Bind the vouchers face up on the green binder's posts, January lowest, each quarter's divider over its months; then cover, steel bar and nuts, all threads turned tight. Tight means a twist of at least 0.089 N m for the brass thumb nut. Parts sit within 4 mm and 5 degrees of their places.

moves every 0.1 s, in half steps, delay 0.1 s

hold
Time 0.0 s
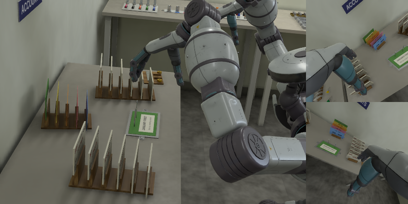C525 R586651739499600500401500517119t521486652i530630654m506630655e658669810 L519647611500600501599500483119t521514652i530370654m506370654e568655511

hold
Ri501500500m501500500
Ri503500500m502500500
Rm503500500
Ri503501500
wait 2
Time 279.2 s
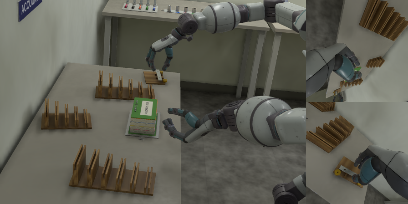C525 R529714811497600504401497490031t521532653i533584654m509584654e665638834 L533692630424488563519402504022t521463653i530420655m506421655e621627505

R498536499e496502499
R500526500
R500514500
R500510500
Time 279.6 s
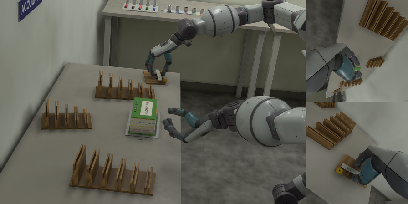C525 R529720811497600504401497490031t521532653i533584654m509584654e664639834 L533692630424488563519402504022t521463653i530420655m506421655e620627505

hold
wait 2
Rt500501500i500499500m500499500
Rt500504500i500496500m500496500
hold
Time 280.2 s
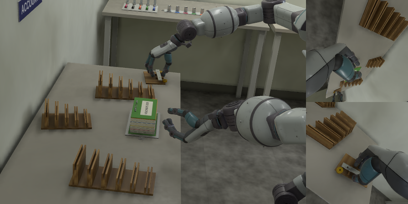C525 R529720811496600504401497490029t521533653i533583655m509583654e664639834 L533692630424488563519402504022t521463653i530420655m506421655e620627505

Rt500504500i500495500m500496500
Rt500504500i500495500m500495500
Ri500495500
Rt500503500i500495500m500495500
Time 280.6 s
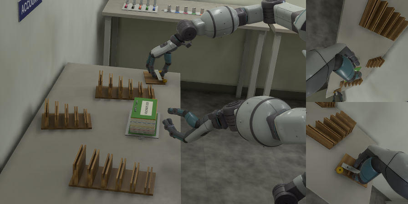C525 R529720811496600504401497490019t521538653i533577655m509578654e664639834 L533692630424488563519402504022t521463653i530420655m506421655e620627505

Rt500504500i500495500m500501500
Rt500499500i500495500m500501500
Rt500502499i500499499m500498499
Rt501507498i499497499m500495499
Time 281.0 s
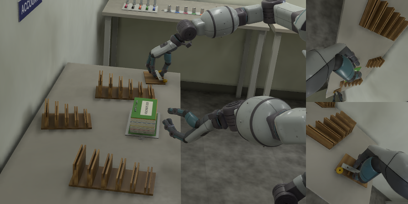C525 R529720811496600504401497490017t521537653i534573655m509577654e664639834 L533692630424488563519402504022t521463653i530420655m506421655e621627505

Rt501513497i499496498m500493498
Rt501513497
R500496500i499494498
R500490500m499494498
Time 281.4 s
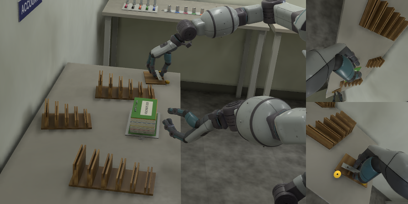C525 R529720811497600504401497490014t522540653i533574655m509575654e664639834 L533692630424488563519402504022t521463653i530420655m506421655e620627505

R500478500
R500468500
R500466500
R498470499
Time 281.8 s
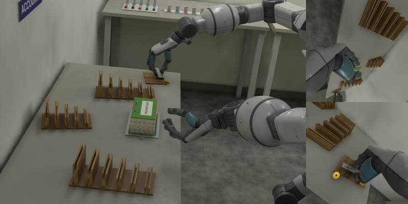C525 R529715811496600504401497490014t522540653i533573654m509575654e665638834 L533692630424488563519402504022t521463653i530420655m506421655e620627505

R500482500
R500492500
hold
hold
R500484500
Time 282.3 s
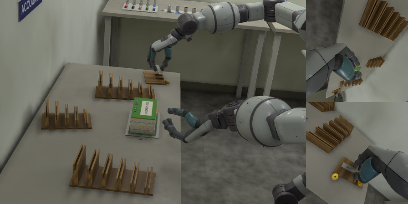C525 R529713811496600504401497490014t522540653i533573654m509575654e665637834 L533692630424488563519402504022t521463653i530420655m506421655e620627505

R500464497
R496434485
R492418467
R482422436500502500500
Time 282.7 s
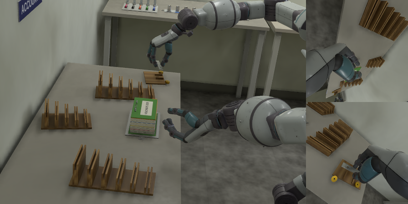C525 R528702808496600504401497490014t522540653i533573654m509575654e666636835 L533692630424488563519402504022t521463653i530420655m506421655e620627505

R478446408498504499500
R474476388500504497500e445508490
R472490384500504497500
R471498383500504497500
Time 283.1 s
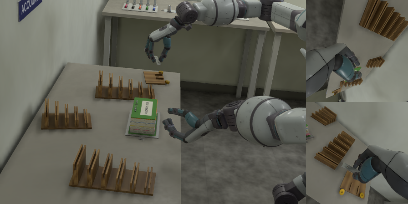C525 R524695788498600503400498493014t522540653i533573654m509575654e656637833 L533692630424488563519402504022t521463653i530420655m506421655e620627505

R472500384498504499500
R474500383498504499500
R474500383498504499500e418516470
R472500381498504499500
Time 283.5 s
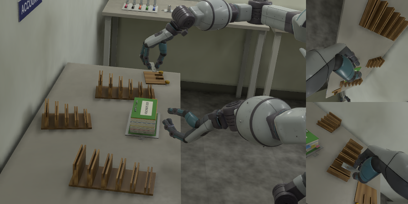C525 R519695764499600502400499496014t522540653i533573654m509575654e641642828 L533692630424488563519402504022t521463653i530420655m506421655e620627505

R471500383498504499500
R474500383498506499500
R474500383e410520450
R474500383500504500500e409516445
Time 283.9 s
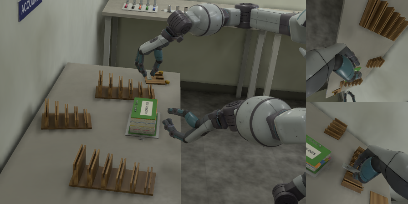C525 R513695741500600501400500499014t522540653i533573654m509575654e624646819 L533692630424488563519402504022t521463653i530420655m506421655e620627505

R474500383500504497500e410514440
R474498383500504497500e410516433
R474500383498504499500e414514431
R474500383498504499500e416514425
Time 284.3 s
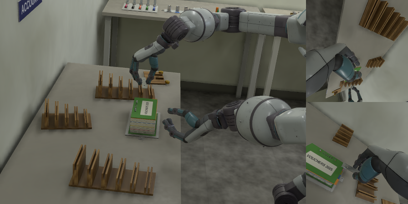C525 R508695717502600501400502502014t522540653i533573654m509575654e606649806 L533692630424488563519402504022t521463653i530420655m506421655e620627505

R474502383498504499500e420514420
R474510388500504500500e425516419
R476522399500504500500e438518426
R484528427
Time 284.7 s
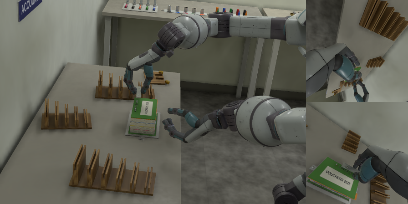C525 R503698695503600501400503505014t522540653i533573654m509575654e591652790 L533692630423488563519402504022t521463653i530420655m506421655e620627505

R490524456500502500500
R498516482
R501506496
hold
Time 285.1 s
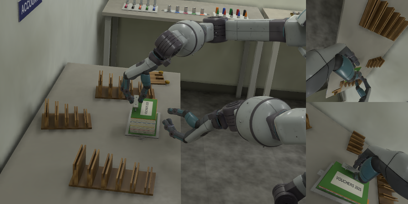C525 R502701689503600501400503506014t522540653i533573654m509575654e588654785 L533692630424488563519402504022t521463653i530420655m506421655e620627505

hold
hold
R500502500
R501506498
R503510500
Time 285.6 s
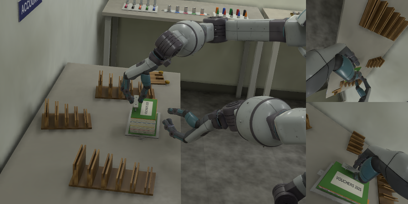C525 R502701689503600501400503506014t522540653i533573654m509575654e588655785 L533692630424488563519402504022t521463653i530420655m506421655e621627505

R503512500
R503512500
R503512500
R501508498
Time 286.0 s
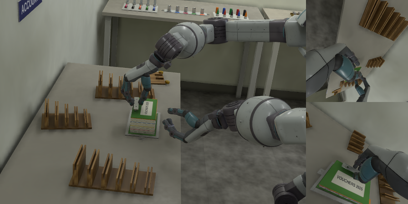C525 R503704689503600501400503506014t522540653i533573654m509575654e589656785 L533692630424488563519402504022t521463653i530420655m506421655e621627505

R500506500t499512497m500495498
hold
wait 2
R499504502
R499502502
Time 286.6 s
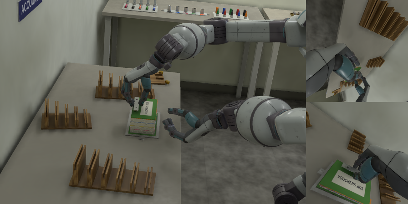C525 R503704689503600501400503506014t521540653i533573654m509575654e589656785 L533692630424488563519402504022t521463653i530420655m506421655e621627505

R497502500
hold
R498500499
R500500497
